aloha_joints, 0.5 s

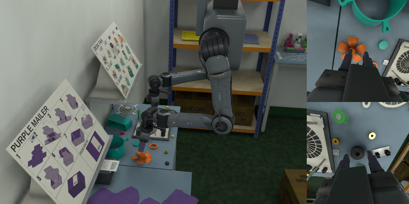R joints -11 3 -9 97 -12 -86 3, 357 -182 40, 0 0 -100, 31 -95 0, 56. L joints -17 8 -9 106 -7 -75 24, 367 216 62, 22 1 -98, 8 -100 1, 35. Torso joints 601. Base. Camera 101 1527 1134, 13 -85 -51, -99 -15 0
[-0.301, 0.143, -0.160, 1.848, -0.128, -1.307, 0.413, 0.37, -0.185, 0.044, -0.159, 1.692, -0.205, -1.504, 0.051, 0.60, 0.601, 0.000, 0.000, 0.000]

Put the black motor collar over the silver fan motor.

[-0.307, 0.143, -0.127, 1.801, -0.123, -1.272, 0.416, 0.37, -0.185, 0.050, -0.164, 1.673, -0.202, -1.479, 0.054, 0.60, 0.601, 0.000, 0.000, 0.000]
